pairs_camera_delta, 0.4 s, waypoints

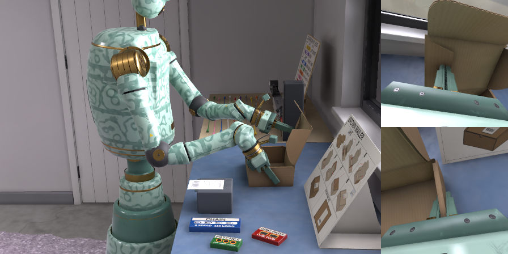R 299 185 1741, 61 77 19, -5 28 -96, 9. L 383 11 1874, 92 35 -18, -29 30 -91, 3. Base. Camera 702, -4 -96 -28

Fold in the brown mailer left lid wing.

R: position x=+0 y=+5 z=+2 rotation rx=-0.2 ry=-0.5 rz=-0.5 grip=-9 | L: position x=+17 y=+8 z=+3 rotation rx=+0.1 ry=-0.3 rz=+0.2 grip=+4 | base forward=+0 left=+0 turn_left=+0.0
